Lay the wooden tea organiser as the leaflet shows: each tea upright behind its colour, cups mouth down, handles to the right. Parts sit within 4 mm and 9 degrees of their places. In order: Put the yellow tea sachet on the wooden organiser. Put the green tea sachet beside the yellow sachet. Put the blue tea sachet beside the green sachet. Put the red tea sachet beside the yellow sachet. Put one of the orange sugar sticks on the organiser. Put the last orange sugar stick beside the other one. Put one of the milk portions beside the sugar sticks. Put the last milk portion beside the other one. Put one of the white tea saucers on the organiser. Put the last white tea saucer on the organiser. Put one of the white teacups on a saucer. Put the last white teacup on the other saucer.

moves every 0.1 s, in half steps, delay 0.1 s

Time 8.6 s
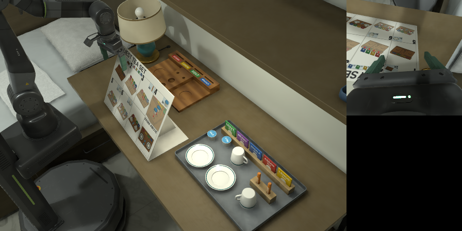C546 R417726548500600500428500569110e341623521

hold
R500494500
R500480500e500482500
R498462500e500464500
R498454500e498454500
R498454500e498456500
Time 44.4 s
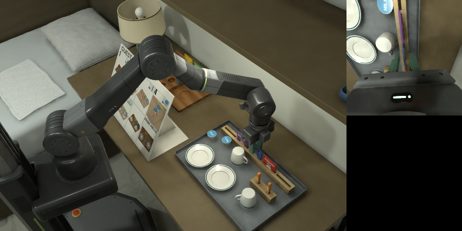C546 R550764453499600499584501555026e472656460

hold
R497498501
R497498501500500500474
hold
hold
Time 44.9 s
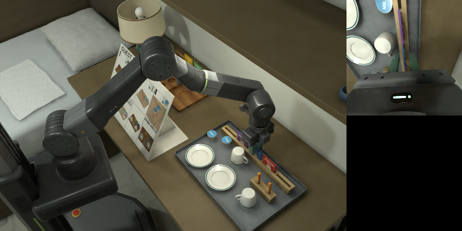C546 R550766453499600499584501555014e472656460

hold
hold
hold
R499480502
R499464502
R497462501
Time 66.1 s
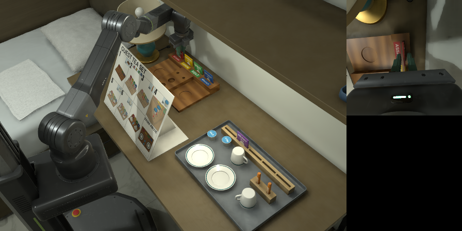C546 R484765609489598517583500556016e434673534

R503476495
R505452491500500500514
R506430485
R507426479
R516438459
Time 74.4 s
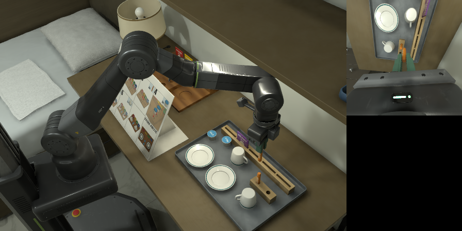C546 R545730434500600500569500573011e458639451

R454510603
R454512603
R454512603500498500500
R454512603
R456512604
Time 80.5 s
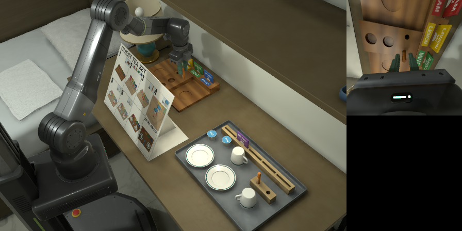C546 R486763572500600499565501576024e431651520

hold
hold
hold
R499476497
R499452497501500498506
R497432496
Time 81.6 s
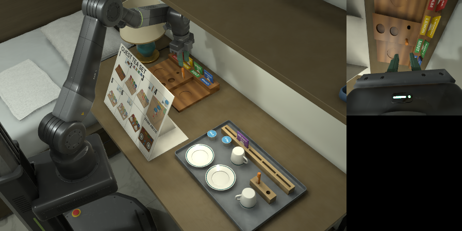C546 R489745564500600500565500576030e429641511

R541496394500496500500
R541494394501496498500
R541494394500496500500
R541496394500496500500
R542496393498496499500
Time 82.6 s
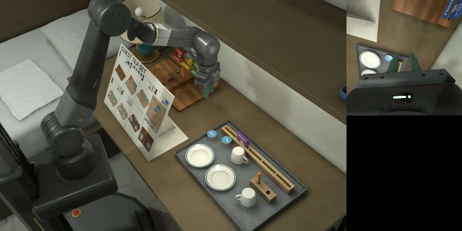C546 R514743505500600500558500582030e441631482

R542496397500496500500
R541496394500496500500
R541496394498494499500
R540494396498494499500
R542494397
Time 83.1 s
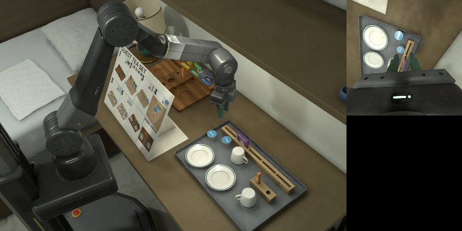C546 R525742476500600500554500584030e448633469

R542496397500496500500
R540496396500496500500
R541496394498496499500
R540496396498496499500
R540496396498496499500
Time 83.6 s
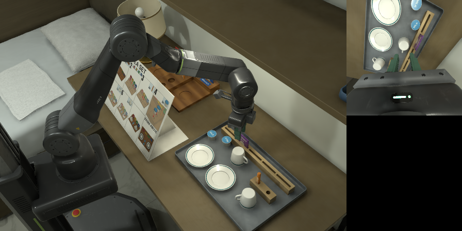C546 R537742448500600500550500586030e456637456

R539496398500496500500
R538498404
R530508423498498499500
R520520445
R511532467
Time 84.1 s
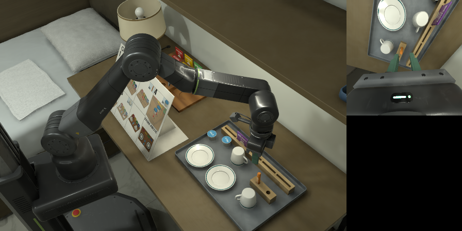C546 R546744425500600500548500588030e465645445

R506538481
R502534492
R498526499
R499514502
hold
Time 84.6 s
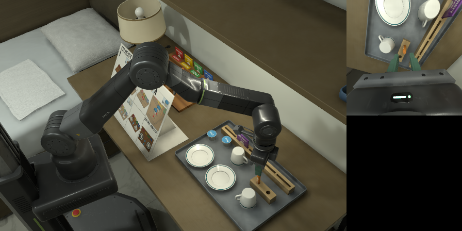C546 R548752423500600500548500588030e468650444

R497500501
hold
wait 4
R495498504
hold
hold
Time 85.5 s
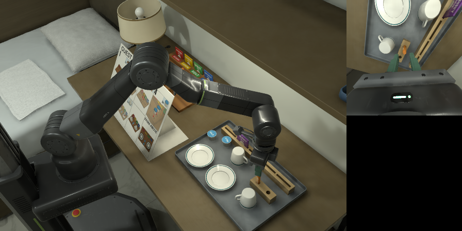C546 R547752423500600500548500588030e468650444

R499498502
hold
R497500501
R497512501501500498500
R498526499
R498536499
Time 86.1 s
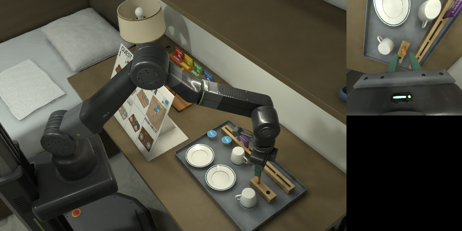C546 R547755423501600500548500588030e469651444

R499538502
R499530502
R497522501
hold
R497502501
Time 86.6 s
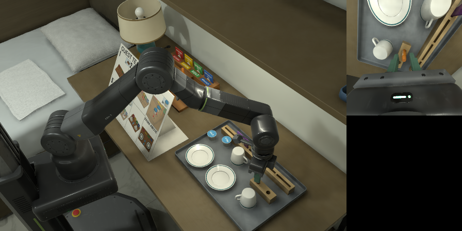C546 R547763423501600500548500588030e471654444

hold
R497498501500500500470
hold
hold
hold
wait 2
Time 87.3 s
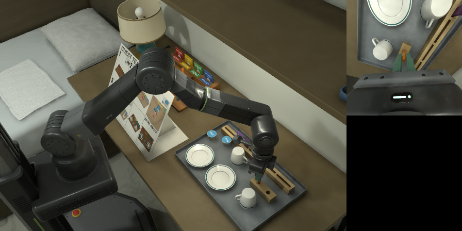C546 R547763423501600500548500588011e471654444

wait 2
R499476502
R499450502
R495424504
R491412511
R483408534
R474418559
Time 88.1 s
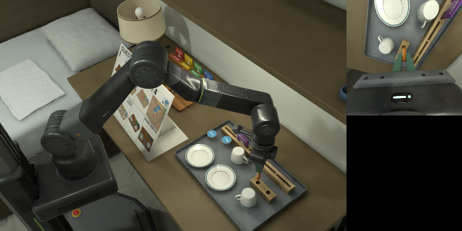C546 R547746424501600500548499588011e464645446

R464444581500498500500
R458470596
R456488604
R453496604
R453498604
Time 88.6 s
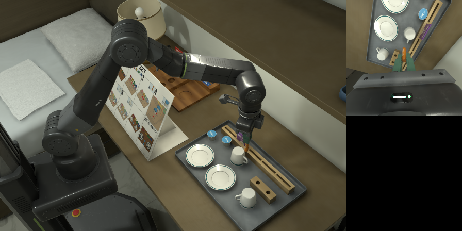C546 R537736448501600500547500588011e453634458

R453498604502498501500
R453498604
R454498603
R456500604
R456500604
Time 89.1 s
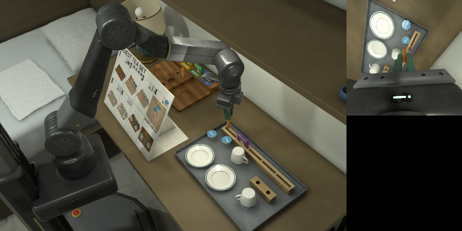C546 R526736474501600500547500588011e445630467

R453498604500498500500
R454498603
R454500603
R454500603
R454498603502498501500
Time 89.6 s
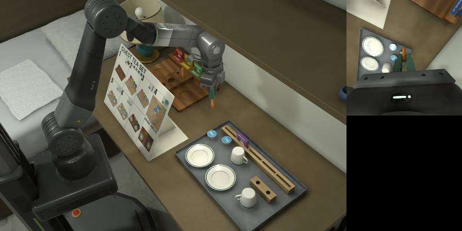C546 R514736502501600500546500589011e438628479

R454498603
R457498602
R455500601
R454500603500498500500
R454498603
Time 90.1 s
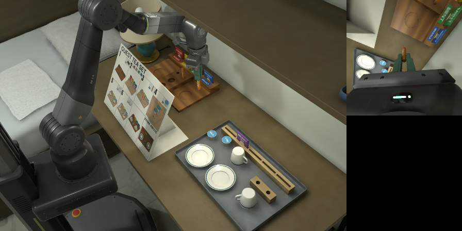C546 R502736530500600500545500589011e432630491

R454498603
R455500601
R455498601502498501500
R455500601
R457506597
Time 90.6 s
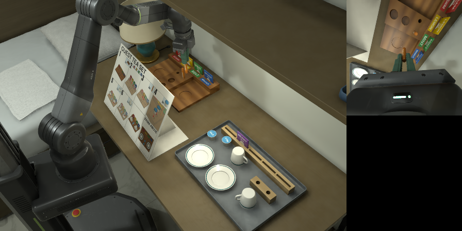C546 R488736561500600499544500590011e426637508

R461516590
R468530569
R478542547
R488552525
R493556512
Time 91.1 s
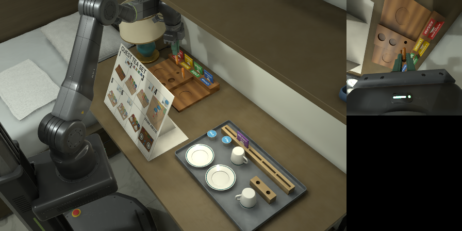C546 R480744581500600500544500590011e424646519

R496546503
R498528499
R499514497
R499506497
hold
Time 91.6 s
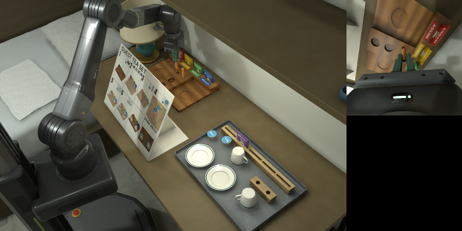C546 R479754582500600500544500590011e426649522

hold
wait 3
R500498496
hold
R500498496
hold
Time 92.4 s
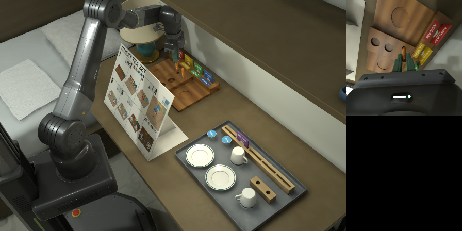C546 R480754582500600500544500590011e426649522

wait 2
R497502496
R498506495499500497500
R499510497
R499510497
R499508497
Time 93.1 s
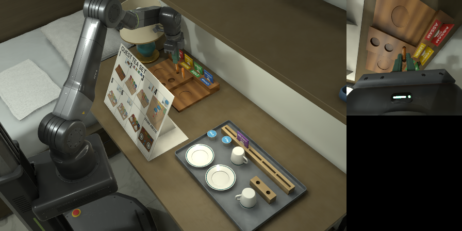C546 R479756582501600499544500590011e426650522

R499508497
R499508497
R499510497
R499510497
R499508497
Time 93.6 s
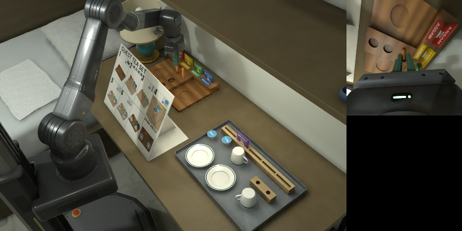C546 R479759581501600499544500590011e426651523

R499508497
R499508497
R499508497
R499508497
R498508499
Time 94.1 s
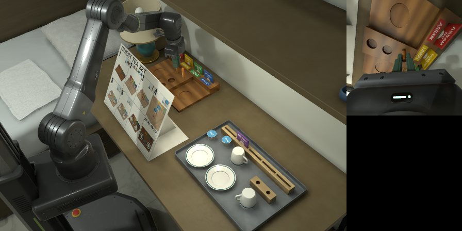C546 R480761581501600499544500590011e427652524

R498508499500500500513
R499506497
R499502497
hold
hold
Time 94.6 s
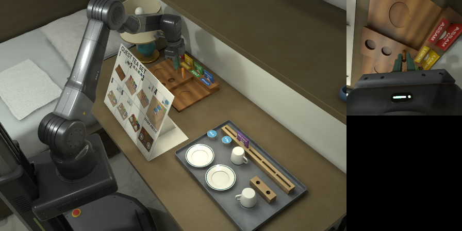C546 R479763581501600499544500590024e427653524

hold
hold
hold
hold
R499474497
R499450497500500500528
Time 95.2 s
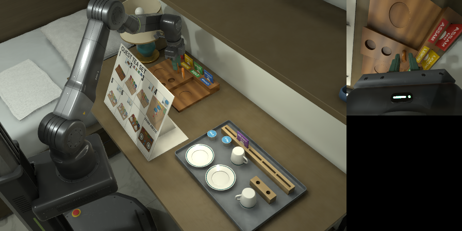C546 R479762581501600499544500590024e427652524

R499430497500498500500
R502426492500494500500
R510442474500492500500
R519468449500488500500
R531492424500482500500
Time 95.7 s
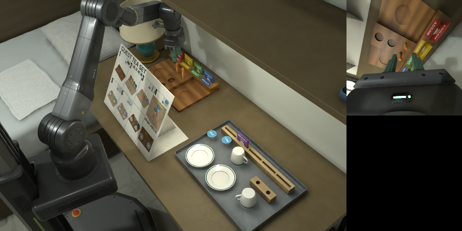C546 R481747578501600499539500592051e425645519

R539508405500478500500
R542514397500476500500
R543514395500474500500
R543514395500472500500
R543514395500470500500
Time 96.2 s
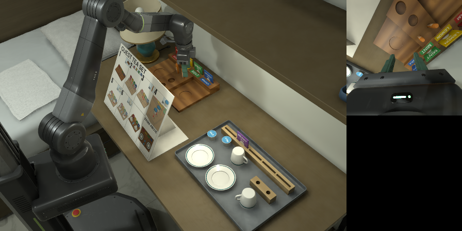C546 R493750549501600500515500599052e432638504

R543516395499470502500
R543516395497468501500
R543514395498468499500
R543514395500468500500
R543514395500470500500
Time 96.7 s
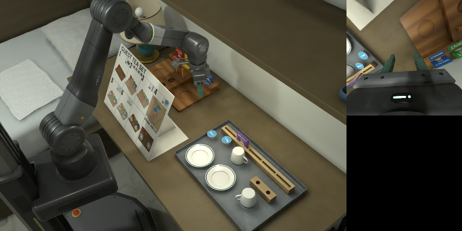C546 R505755521500600500486500599052e441636493

R544516396500470500500
R542514397500472500500
R542514397498472499500
R542514397498474499500
R542516397500476500500
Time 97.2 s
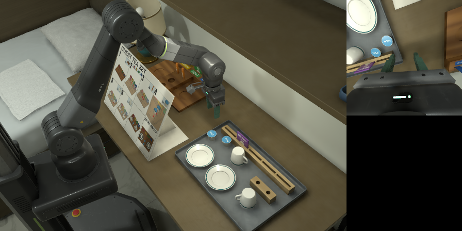C546 R516759497500600500462500593052e448637483

R538514407500480500500
R532512422498484499500
R521512445498490499500
R512516466500494500500
R507518483
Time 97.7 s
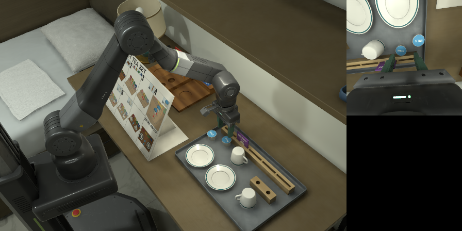C546 R525763476500600500449500586052e457641472

R502518492
R499514497
R498508499
hold
hold
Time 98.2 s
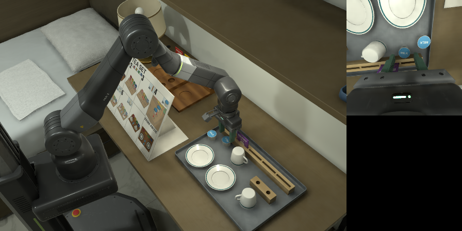C546 R526767474500600500448500585052e460643471

hold
hold
hold
R496500503
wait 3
R498516499498500499500
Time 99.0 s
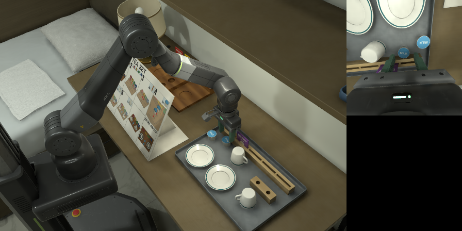C546 R526767475500600500448500585052e459643472

R499532497
R498536499
R498528499
R498516499
hold
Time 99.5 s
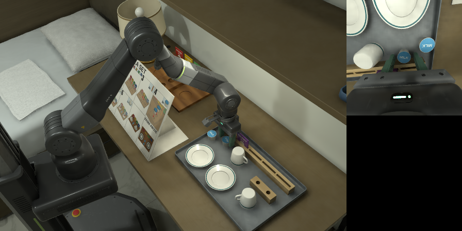C546 R526775474500600499448500586052e463647473

hold
R498498499500500500479
hold
hold
R499498502
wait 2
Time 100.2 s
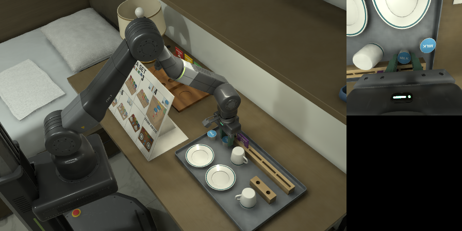C546 R526775474500600499448500586036e463648473

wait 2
R497474501
R495448504
R485432523
R473434544
R459452569500498500500
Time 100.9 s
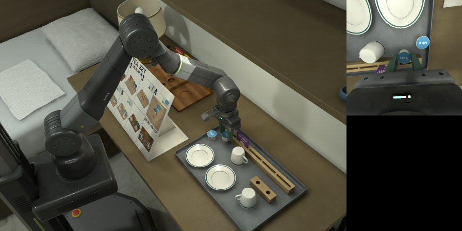C546 R524764478500600500448500586036e455640474

R448474588
R443488597
R443492597
R444492595502498501500
R444490595
